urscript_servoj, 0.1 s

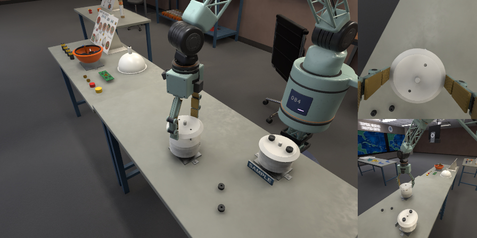R joints 6 43 95 0 42 62, 850 -81 153, 0 0 -100, -92 -38 0, 142. Torso joints 157. Camera 1276 478 729, -46 -64 -61, -81 58 -1
servoj([0.0999, 0.7490, 1.6592, 0.0033, 0.7322, 1.0774])
rq_move(49)
set_torso([0.157])

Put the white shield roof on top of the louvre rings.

servoj([0.0995, 0.7574, 1.6625, 0.0016, 0.7202, 1.0794])
rq_move(58)
